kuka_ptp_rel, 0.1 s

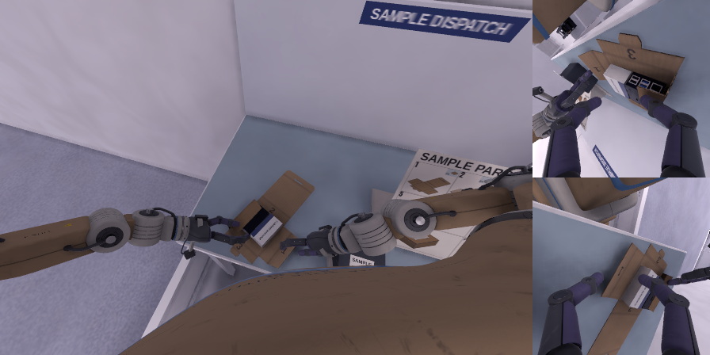R joints 22 57 -83 131 -16 -41 41, 192 -139 47, 23 53 -82, 33 75 57, 51, tips 0 -34 146, 0 33 147. L joints 59 28 -109 90 -13 13 -5, 287 -9 67, -11 -84 -53, 81 24 -54, 56, tips 0 36 146, 0 -37 147. Torso joints 637. Base. Head -18 57. Camera 80 -22 643, 52 -17 -84, -31 -95 0

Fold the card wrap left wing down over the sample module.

R: PTP_REL {A1 1.20, A2 0.07, A3 0.44, A4 -1.76, A5 -2.50, A6 3.79, A7 5.54}
R: GRIP(33.7)
R: SET_thumb({thumb_x 0.0, thumb_y 11.7, thumb_z 0.0})
R: SET_index({index_x 0.0, index_y -12.2, index_z 0.0})
L: PTP_REL {A1 0.01, A2 -0.02, A3 0.00, A4 -0.06, A5 -0.01, A6 0.05, A7 0.01}
L: GRIP(72.4)
L: SET_thumb({thumb_x 0.0, thumb_y 1.3, thumb_z 0.0})
